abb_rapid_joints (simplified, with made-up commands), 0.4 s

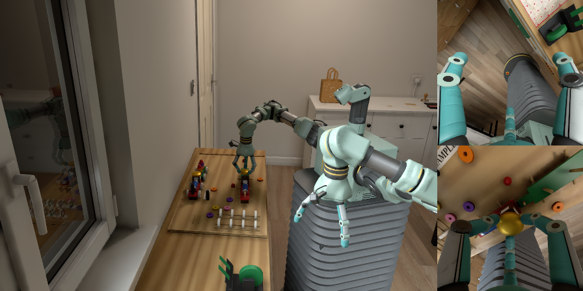R joints 114 80 -112 130 -121 108 8, 336 -385 907, 1 -1 -100, -99 -10 -1, 41, tips 0 -29 146, 25 14 146, -25 14 146. L joints 148 66 -118 105 -116 141 -48, 364 399 1131, 0 0 -100, 85 -52 0, 142, tips 0 82 147, 71 -41 147, -71 -41 147. Torso joints 297. Base. Camera 849 1094 1697, -23 -89 -39, -97 25 0
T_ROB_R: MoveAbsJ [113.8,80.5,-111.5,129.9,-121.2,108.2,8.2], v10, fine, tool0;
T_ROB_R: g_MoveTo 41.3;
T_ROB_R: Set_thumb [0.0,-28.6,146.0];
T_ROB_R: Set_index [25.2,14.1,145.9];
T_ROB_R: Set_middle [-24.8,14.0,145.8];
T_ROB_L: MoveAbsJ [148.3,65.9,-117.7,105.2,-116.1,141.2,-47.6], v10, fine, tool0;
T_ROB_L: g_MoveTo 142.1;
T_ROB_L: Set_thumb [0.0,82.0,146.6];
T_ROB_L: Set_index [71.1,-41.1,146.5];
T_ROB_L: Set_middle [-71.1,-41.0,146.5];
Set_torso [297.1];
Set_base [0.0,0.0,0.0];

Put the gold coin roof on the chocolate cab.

T_ROB_R: MoveAbsJ [111.3,79.9,-111.9,130.5,-121.3,105.3,11.0], v40, fine, tool0;
T_ROB_R: g_MoveTo 26.7;
T_ROB_R: Set_thumb [0.0,-20.5,143.4];
T_ROB_R: Set_index [15.0,6.4,141.9];
T_ROB_R: Set_middle [-15.6,9.5,142.7];
